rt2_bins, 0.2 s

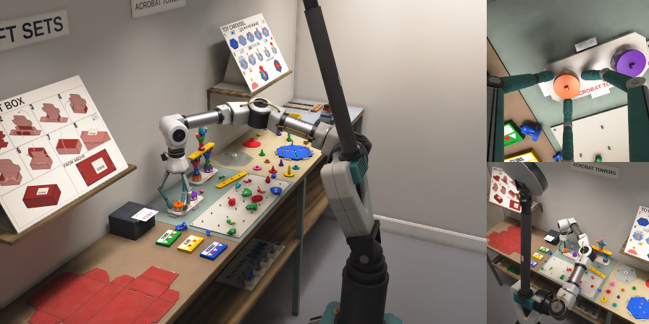R 695 94 23, 0 0 -100, -81 -59 0, 48, tips 0 -31 199, 26 15 199, -26 15 199. Camera -228 1682 1002, 35 -84 -40, -92 -39 0

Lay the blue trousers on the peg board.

0 128 128 129 128 128 128 183 128 128 128 128 128 128 128 128 128
